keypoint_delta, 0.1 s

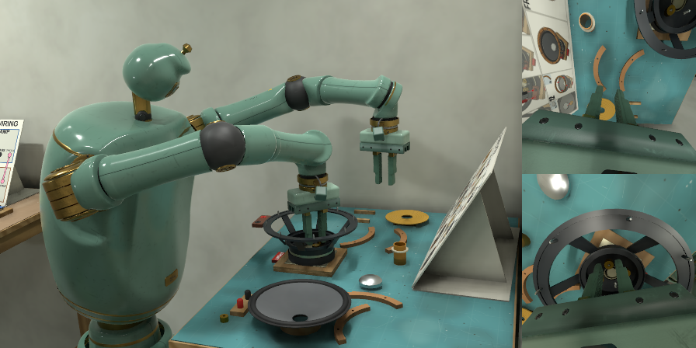R 90 544 1378, 0 100 0, -94 0 -35, 23. L 275 451 1502, 0 100 0, -84 0 54, 22. Base. Camera 616, -2 27 96, 100 7 0

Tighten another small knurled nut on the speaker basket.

R501503500487501517511501483 L500500500 B500500500
